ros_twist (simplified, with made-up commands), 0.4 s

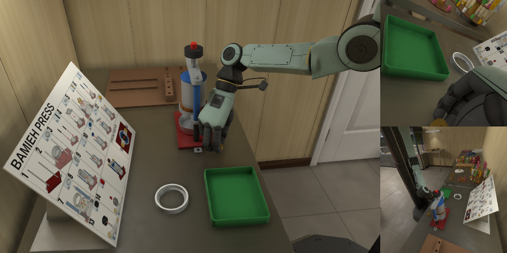R 504 -135 810, -1 0 -100, 42 91 0, 20, tips 20 36 148, 31 75 150, 8 74 150, -13 52 68. Camera 484 564 1408, 12 -79 -61, -99 -14 -1

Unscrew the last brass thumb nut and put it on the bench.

twist: {linear: {x: 0.001, y: 0.001, z: -0.025}, angular: {x: 0.00, y: 0.00, z: 0.00}}
gripper: {position: 0.005}
thumb: {thumb_x: -0.004, thumb_y: -0.015, thumb_z: 0.005}
index: {index_x: 0.001, index_y: 0.005, index_z: 0.002}
middle: {middle_x: -0.001, middle_y: 0.007, middle_z: 0.004}
ring: {ring_x: 0.000, ring_y: 0.000, ring_z: 0.000}
